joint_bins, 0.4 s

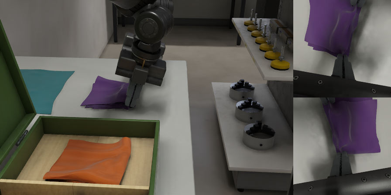R joints 52 19 -105 96 -44 -47 40, 394 -69 25, 23 18 -96, 91 30 28, 2. L joints 58 3 -119 95 -62 -52 109, 355 52 24, 29 -1 -96, -91 -30 -27, 2. Torso joints 944. Base. Camera 51 802 432, 30 -85 -44, -94 -33 0

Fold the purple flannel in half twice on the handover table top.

127 128 128 128 129 128 127 1 127 128 128 128 128 127 128 3 128 128 128 128
